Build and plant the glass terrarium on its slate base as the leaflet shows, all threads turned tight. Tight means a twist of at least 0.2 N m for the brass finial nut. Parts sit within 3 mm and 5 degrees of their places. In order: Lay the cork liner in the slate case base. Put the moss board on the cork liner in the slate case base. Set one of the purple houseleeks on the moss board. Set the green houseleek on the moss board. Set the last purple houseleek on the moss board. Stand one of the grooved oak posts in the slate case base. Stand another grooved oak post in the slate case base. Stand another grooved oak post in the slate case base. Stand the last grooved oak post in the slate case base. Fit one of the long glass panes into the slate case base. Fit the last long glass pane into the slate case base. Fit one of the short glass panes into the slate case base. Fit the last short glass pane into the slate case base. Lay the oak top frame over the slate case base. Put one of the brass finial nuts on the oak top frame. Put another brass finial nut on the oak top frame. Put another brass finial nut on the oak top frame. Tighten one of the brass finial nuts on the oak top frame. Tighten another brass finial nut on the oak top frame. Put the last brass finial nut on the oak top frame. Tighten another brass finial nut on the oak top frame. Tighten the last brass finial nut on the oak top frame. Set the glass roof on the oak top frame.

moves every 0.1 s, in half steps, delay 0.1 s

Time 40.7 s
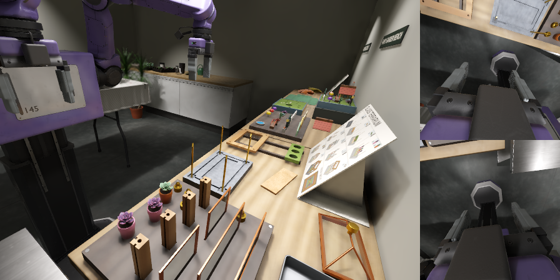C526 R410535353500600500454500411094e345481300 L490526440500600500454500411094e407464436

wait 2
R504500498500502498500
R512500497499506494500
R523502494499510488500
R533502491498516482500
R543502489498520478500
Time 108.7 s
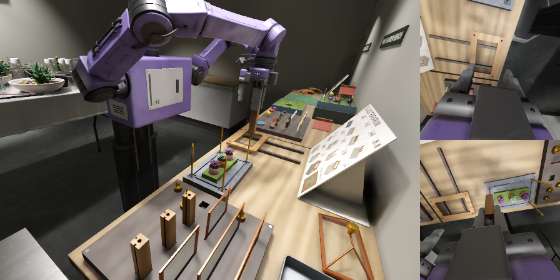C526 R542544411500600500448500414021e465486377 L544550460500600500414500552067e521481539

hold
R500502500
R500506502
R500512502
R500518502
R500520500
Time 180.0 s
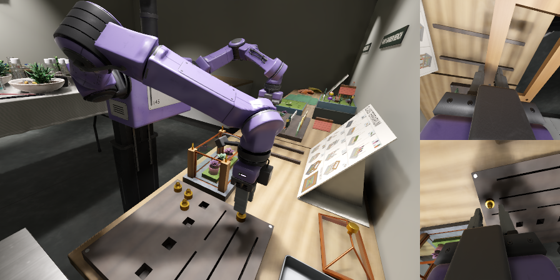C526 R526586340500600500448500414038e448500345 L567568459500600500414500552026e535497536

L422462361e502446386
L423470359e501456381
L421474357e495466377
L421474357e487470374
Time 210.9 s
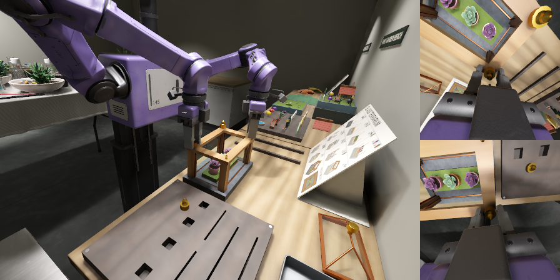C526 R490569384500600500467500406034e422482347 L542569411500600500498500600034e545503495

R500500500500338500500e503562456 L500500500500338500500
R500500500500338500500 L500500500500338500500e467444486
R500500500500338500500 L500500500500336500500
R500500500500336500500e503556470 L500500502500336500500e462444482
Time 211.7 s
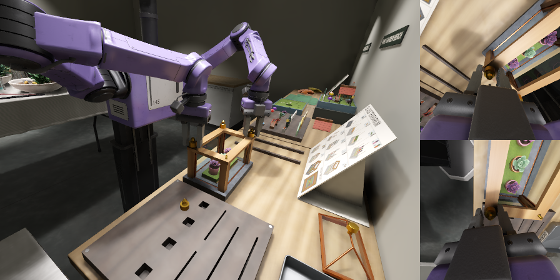C526 R490569384500600500599500488034e423500336 L542569412500600500403500478034e533485490

R500500500500338498500e504548484 L500500500500338500500e441452468
R500500500500336498500 L502500500500338500500
R498500500500336498500 L500498500500338500500
R500500500500336500500e507546489 L502498500500336500500e432464461
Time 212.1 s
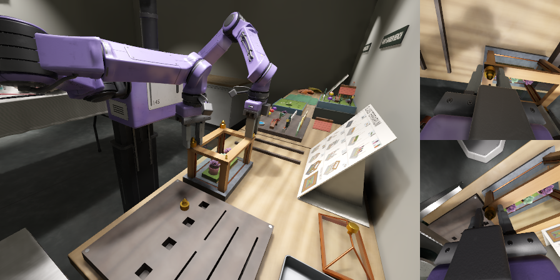C526 R490569384500600500572500569034e424507333 L542569411500600500456500410034e524477485

R500500500500336500500 L500498500500336500500
R500500500500336500500 L500498500500336500500
R500502500500336500500e507544493 L502498500500336500500e430480456
R500502500500336500500 L502498500500338498500
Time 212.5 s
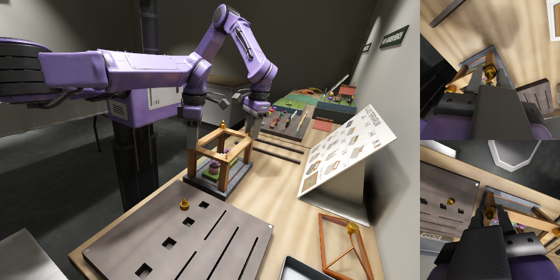C526 R490569384500600500491500600034e425514331 L541569411500600500543500410034e513472478

R500500500500336500500 L500500500500338498500
R500500500500342498500e507544495 L500500500500342498500e436496457
R500500500500362498500 L500500500500362500500
R500500500500394500466e504536496 L500500500500394500466
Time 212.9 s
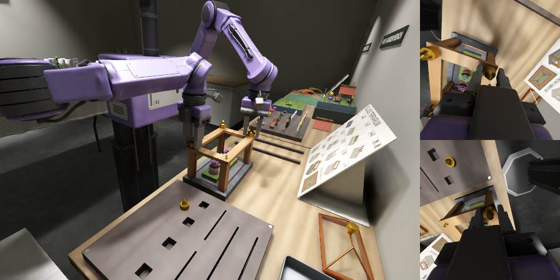C526 R490569384500600500417500556034e426520330 L542569411500600500597500476034e502470471

R500500500500454500500 L500500500500454500500
R500500500500516500500 L500500500500516500500
R500500500500580500500e498482502 L500500500500580500500
R500500500500624500500 L500500500500624500500
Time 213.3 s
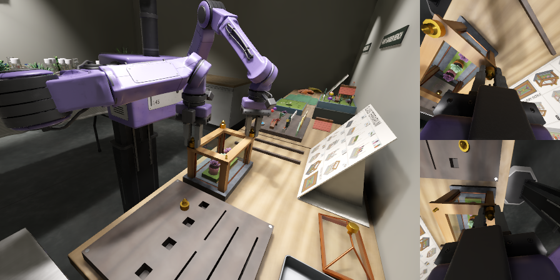C526 R490569384500600500406500535022e426524330 L542569411500600500600500500022e498470468

R500500500500650500500 L500500500500650500500
R500500500500660500500e492462503 L500500500500660500500
R500500500500662500500 L500500500500664500500
R500500500500664500500 L498500500500664502500e577518551
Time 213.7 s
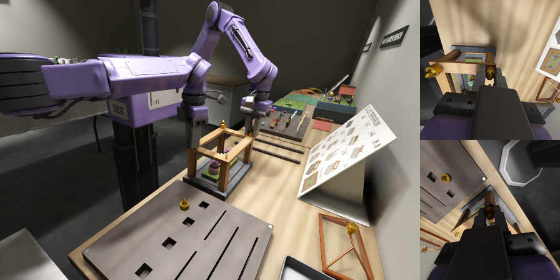C526 R490569384500600500458500591022e425518330 L542569411500600500570500429022e506470473

R500500500500664500500 L498500500500664502500
R500500500500664500500e495458510 L498500502500664502500
R500500500500664500500 L498500502500664502500
R500500500500664500500e495462512 L498500502500664502500e572542544
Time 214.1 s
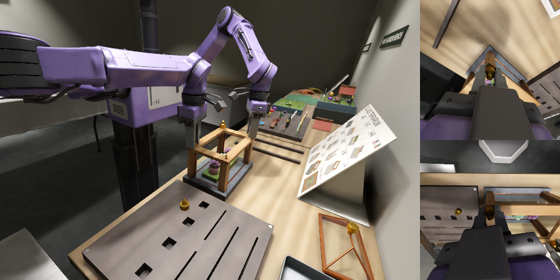C526 R490569384500600500544500590022e424512332 L542569411501600500489500401022e517473480

R500500500500664500500 L498500502500662500500
R500500500500664500500 L498500502500662500500e568552538
R500500500500664500500 L498500502502662500500
R500500500500664500500e494456515 L498500502502664500500
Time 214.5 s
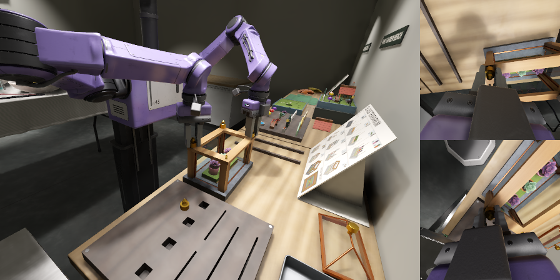C526 R490569384500600500598500522022e424505333 L542569411500600500416500446022e527479487

R500500500500664500500 L500500502502664500500
R500500500500664500500 L500500502502664500500e550560523
R500500500500664500500 L500500502500664500500
R500500500500664500500e495448528 L500500502500664500500
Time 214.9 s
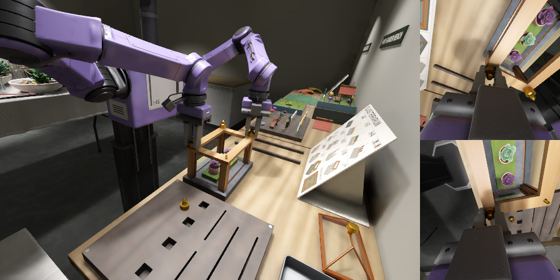C526 R490569384500600500578500437022e423497337 L542569411500600500405500532022e536488491

R500502502500664500500 L500500502500664500500
R500502502500664500500e496448534 L500500502500664500500e533562514
R500502502500664500500 L500500502500664500500
R500502502500662500500e497442546 L500500502500664500500e527562509
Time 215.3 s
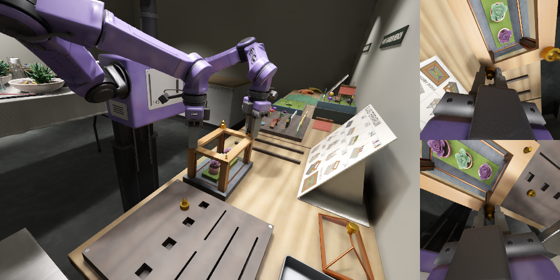C526 R490569384500600500500500400022e423489342 L542569411500600500465500594022e542497494

R500502502500662500500 L502500502500664500500
R500502502500664500500e500438558 L502500502500662500500e522558504
R500502502500664500500 L502500500500662500500
R500502502500664500500e504438573 L500500500500662500500e516558502
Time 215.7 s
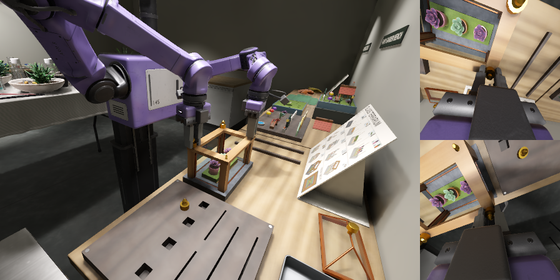C526 R490569384500600500422500437022e422479350 L542569411500600500551500586022e546507495

R500502502500664500500 L500500500500664500500
R500502502500664500500e507442587 L500500500500664500500
R500502502500664500500 L500500500500664500500
R500502502500660500500e514452594 L500500500500660500500e508556497
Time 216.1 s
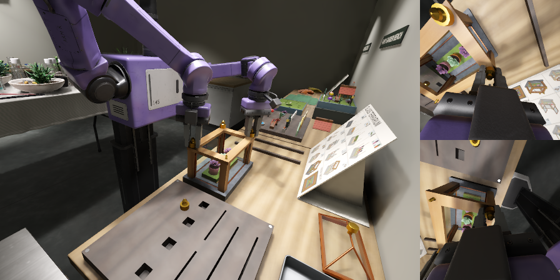C526 R490569384500600500402500521022e423469362 L542569411500600500599500514022e548515495

R500502502500638500500 L500500500500640500500
R500502502500610500500e515468588 L500500500500610500500
R500502500500570500500 L500500500500570500500
hold
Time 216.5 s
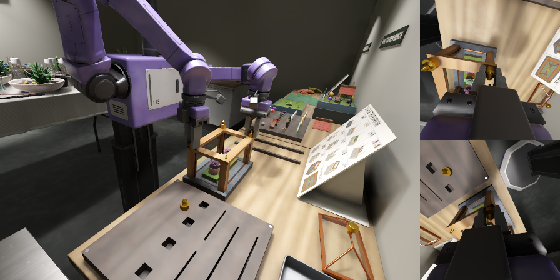C526 R490569384500600500442500581022e425462376 L542569411500600500583500444022e549523495

L500500500500514500500
hold
hold
hold
R500502500500474500512 L500500500500476500512
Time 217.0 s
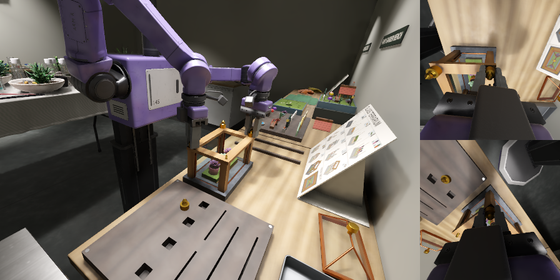C526 R490569384500600500451500587022e425461381 L542569411500600500576500436022e549525494

R500502500500444500500 L500500500500446500500
R500502502500402500500 L500500500500404500500e498468504
R500500502500370500500 L498500500500372500500
R500498502500350500500e488540406 L498500500500350500500e493456505
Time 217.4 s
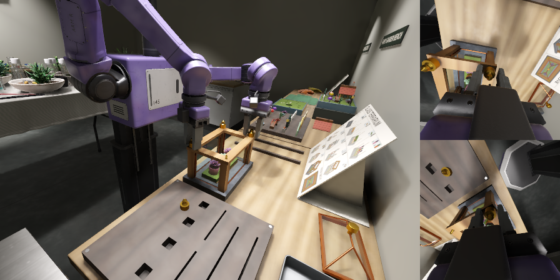C526 R490570384500600500432500574034e425462377 L542569411500600500589500454034e549522495

R500498500498340500500 L498500500500340500500
R500500498498338500500e491556400 L500500500500338500500
R500500498500338500500 L500498500500336500500e488446501
R500500500500338500500 L500498500500336500500
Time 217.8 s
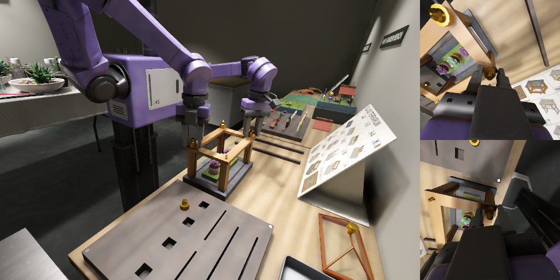C526 R490570384500600500400500499034e423468363 L542569411500600500594500535034e548514495

R502500500500338500500e494568421 L500498500500336500500e484448498
R500500500500336500500 L500500500500338500500
R500500500500336500500e499568438 L500500502500338500500e480446496
R500500500500338500500 L500500500500336500500
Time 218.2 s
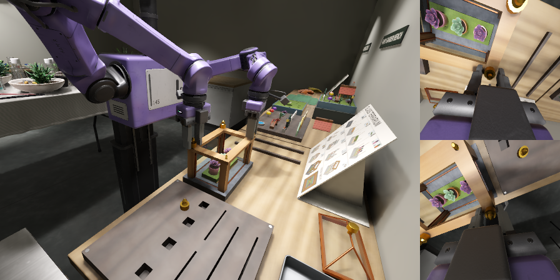C526 R490570384500600500438500422034e422479350 L542569411500600500532500595034e546506495

R500500500500338500500e501564450 L500500500500336500500e475444491
R500500500500338500500 L500498500500336500500
R500500500500336500500e502562460 L500498500500336500500e469444489
R500500498500336500500 L500498500500336500500
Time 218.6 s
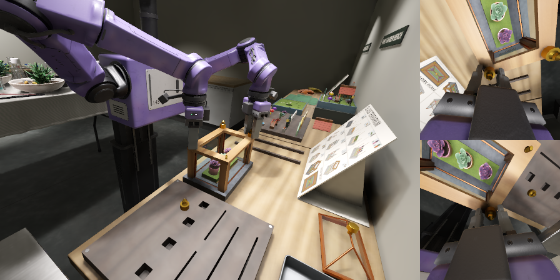C526 R490570384500600500522500402034e422489342 L542569411500600500446500584034e542497494

R500500500500336500500 L500500502500336500500e462446482
R500500500500338500500 L502500502500338500500
R500500500500338498500e501554474 L500500500500338500500
R500500500500338498500 L500498500500338500500
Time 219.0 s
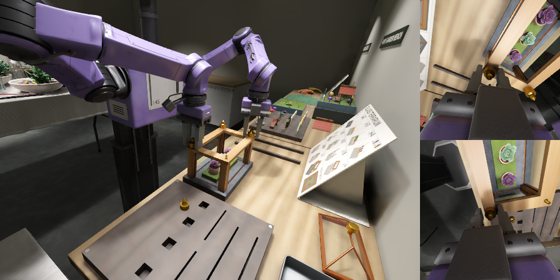C526 R490570384500600500590500456034e423497337 L542569411500600500401500511034e536488491

R498500500500336500500e502554478 L500498500500336500500e445450470
R498500500500336500500 L500498500500336500500
R500500500500336500500 L500500500500336500500
R500500500500336500500e505544487 L502500500500336500500e436460463
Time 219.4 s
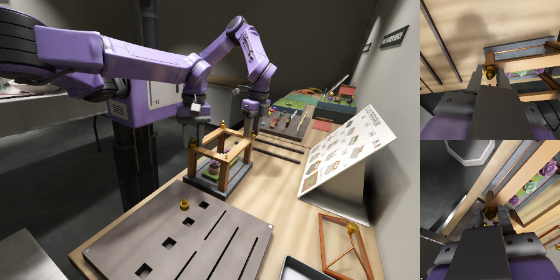C526 R490570384500600500591500542034e424505333 L541569411500600500429500429034e527479486

R500500500500336500500 L502500500500338500500
R500500500500336500500 L502498500500338500500
R500500500500338498500e505546490 L500498500500338500500
R500500500500338498500 L500498500500336500500
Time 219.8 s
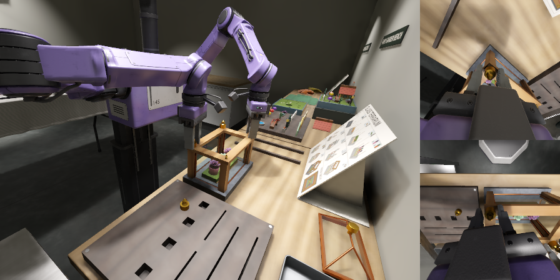C526 R490569384500600500524500597034e425512332 L542569411500600500510500401034e516473480

R500500500500338498500 L500500500500336500500e432484457
R500500500500336500500 L500500500500336500500
R500500500500340500500e508542497 L500500500500342498500
R502500500500360500500 L502500500500362498500
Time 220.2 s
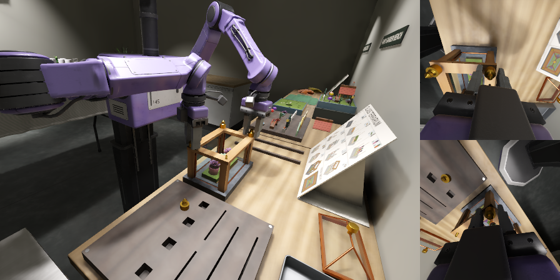C526 R490569384500600500440500580034e425519330 L542569411499600500584501446034e505470473

R500500500500394500466e508538499 L500500500500394498466
R500500500500454500500 L500500500500456500500
R500500500500516500500 L500500502500518500500
R500500502500580500500e498486500 L500500502500580500500e537498528
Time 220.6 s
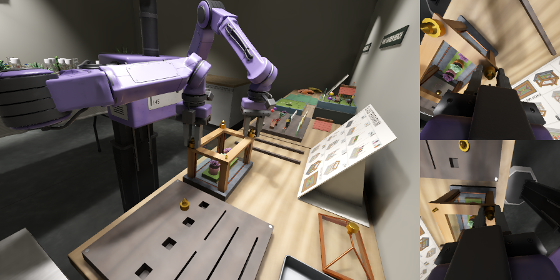C526 R490569384500600500404500528023e426524330 L542569411500600500600500507034e497470467

R500502502500624500500 L500500502500622500500
R500502502500650500500 L500500502500648500500
R500502500500660500500e492462503 L500500502500660500500
R500502500500662500500 L500500502500664502500
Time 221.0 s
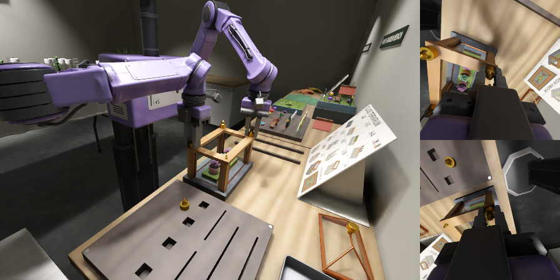C526 R490569384500600500431500572022e426521330 L542569411501600500590500456022e503470472

R500502500500664500500 L500500502500666502500e577520549
R500502500500664500500 L500500502500666502500
R500502500500664500500e493460507 L500500502500666502500
R500502500500664500500 L500500502502666500500
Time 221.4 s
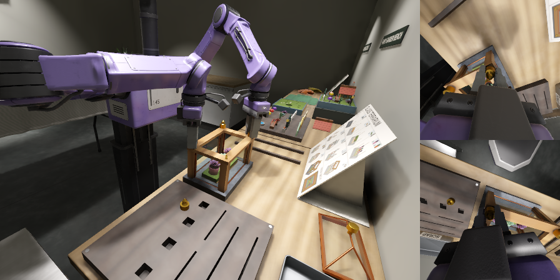C526 R490569384500600500513500599022e425514331 L542569411501600500523500403022e514472479

R500502500500664500500 L500500502502664500500e574544542
R500502500500664500500 L500500502502664500500
R500502500500664500500e495460512 L500500502502664500500
R500502500500664500500 L500500502502664500500
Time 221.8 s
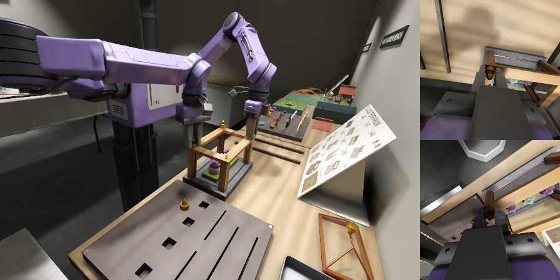C526 R490570384500600500585500553022e424507333 L542569411501600500438500421022e525478486

R500502500500664500500 L500500502502664500500e557558530
R500502500500664500500 L500500502502664500500
R500502500500664500500e494454519 L500500502500664500500
R500502500500664500500 L500500502500664500500
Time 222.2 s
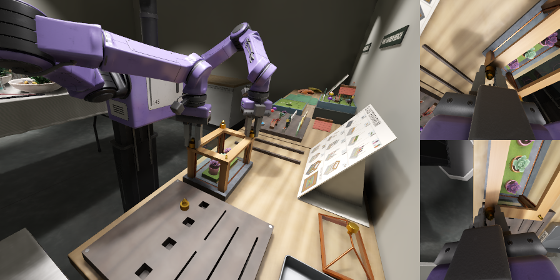C526 R490570384500600500594500467022e423500336 L542569411501600500400501499022e534486490

R500502500500664500500 L500500500500664500500e540562518
R500502500500664500500 L500500500502664500500
R500502500500664500500e496444534 L500500500502664500500e535562512
R500502502500664500500 L500500502500664500500
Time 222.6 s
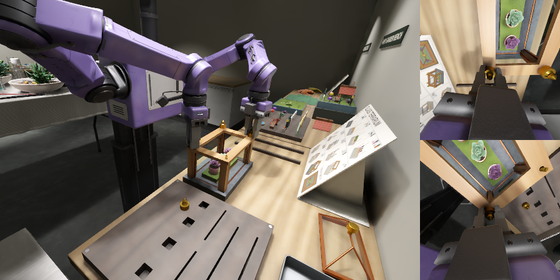C526 R490570384500600500533500406022e423492340 L542569411500600500436501577022e541496493

R500502502500664500500e499442544 L500500502500664500500e527560509
R500502502500664500500 L500500502500664500500
R500502502500664500500e500440556 L500500502502664500500e520560504
R500502502500664500500 L500500502502664500500
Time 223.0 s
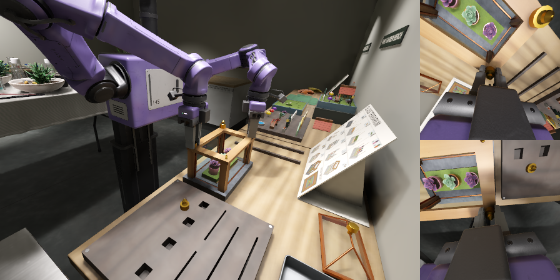C526 R490570384500600500447500415022e422482347 L542569411500600500520500598022e545505495

R500502502500664500500e504438571 L500500502500664500500
R500502502500664500500 L500500502500664500500
R500502502500662500500e509440585 L500500502500664500500e510556497
R500502502500662500500 L500500502500664500500
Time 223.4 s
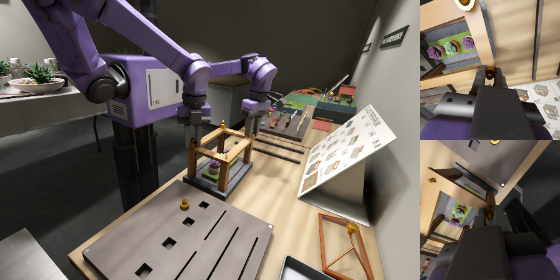C526 R490570384500600500401500488022e423472358 L542569411500600500589500546022e548514495

R500502502500660500500e514450594 L500500502500660500500e507558495
R500502502500640500500 L500500502500638500500
R500502502500612502500e515468588 L500500502500610500500
R500502500500570502500 L500500502500570500500
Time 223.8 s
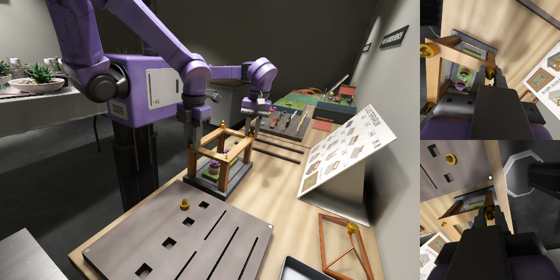C526 R490570384500600500426500567022e424463372 L542569411500600500592500462022e549522495

hold
hold
hold
hold
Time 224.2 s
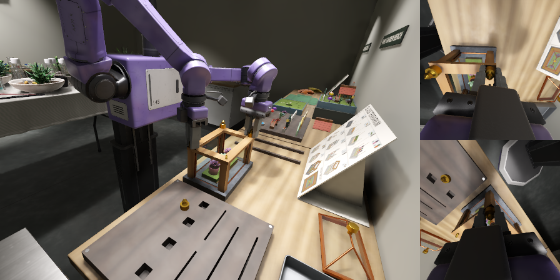C526 R490570384500600500450500587022e425461380 L542569411500600500577500436022e549525494

hold
R500502500500474500512 L500500502500476500512
R500502500500446500500 L500500502500448500500
R500502502500406500500 L500500500500406500500e498470502
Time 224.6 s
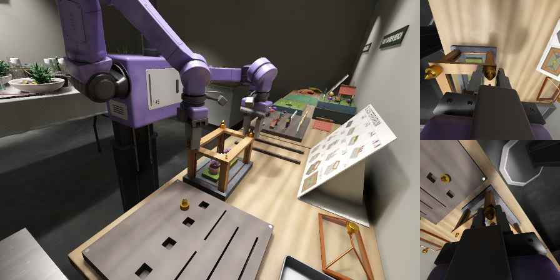C526 R490570384500600500446500584034e425461380 L542569412500600500579500439034e549525494

R500500502500374500500 L500500498500376500500
R500500502500354500500e491540411 L500500498500354500500
R500500500498344500500 L500500500500346500500
R500500500498342500500e492556405 L500500500500342500500e490450501
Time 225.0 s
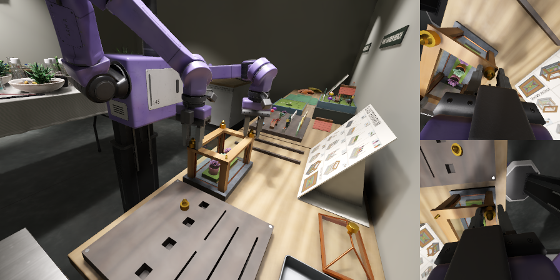C526 R490570384500600501406500533034e424465370 L542570411500600500600500500034e549519495

R500500498498340500500 L500500500500342500500
R500500500500342500500e493566413 L500500500500342500500
R500500498500342500500 L500500500500342500500
R500500500500342500500e498566429 L498498500500342500500e484448496
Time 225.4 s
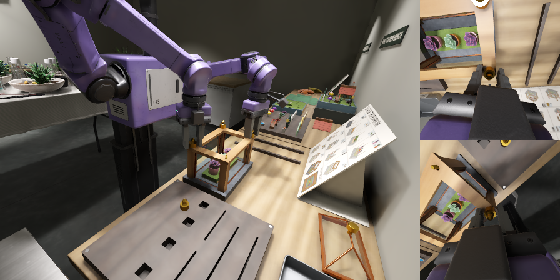C526 R490570384500600500414500449034e423473356 L542570411500600500565500576034e547511495

R500500500500342500500 L500498500500342500500
R500500500500340500500e500566444 L500498502500342500500
R500500500500340500500 L500500500500344500500
R500500500500340500500e501562456 L500500500500344500500e473448491
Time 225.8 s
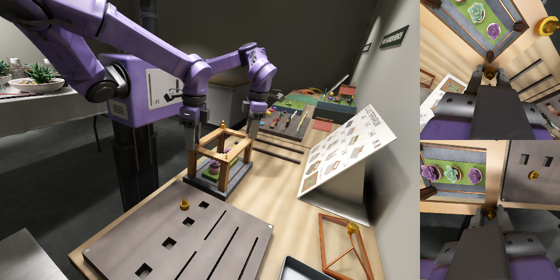C526 R490570384500600500483500401034e422483345 L542570411500600500485500599034e544502494

R500500500500342500500 L500500500500342500500
R500500500500342500500e504558466 L500498500500342500500e469448487
R500500500500342500500 L500498502500342500500
R500500500500340500500e503554472 L500498500500342500500
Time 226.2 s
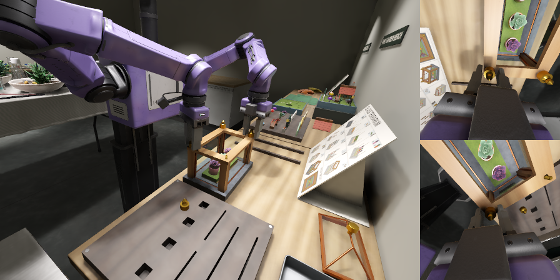C526 R490570384500600500564500423034e423493339 L542570411500600500415500553034e540493493

R500500500500340500500 L500500500500342500500
R500500500500340498500e502550478 L500500500500342500500e454448477
R500500500500342498500 L502500500500342500500
R500500500500342500500e504548482 L502500500500342500500
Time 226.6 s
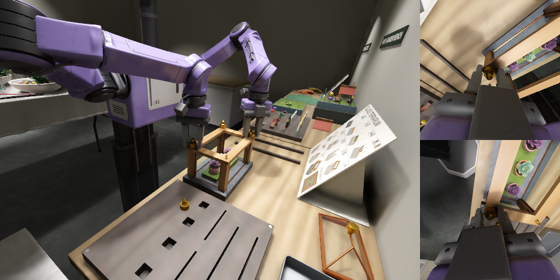C526 R490570384500600500600500500034e423501335 L541570411500600500405500470034e533485489

R500500500500342500500 L500500500500342500500
R500500498500340500500 L500498500500344500500e441458468
R500500500500340500500 L500498500498344500500
R500500500500340498500e503544488 L500498500500344500500
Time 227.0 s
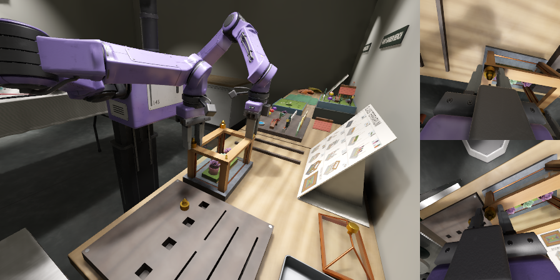C526 R490570384500600500565500576034e424508333 L542570411500600500460500408034e524477484

R500500500500340498500 L500500502500342500500
R500500500500340500500e505548490 L500500500500342500500e434476459
R500500500500344500500 L502500500500346498500
R500500500500366500500 L502500500500366498500
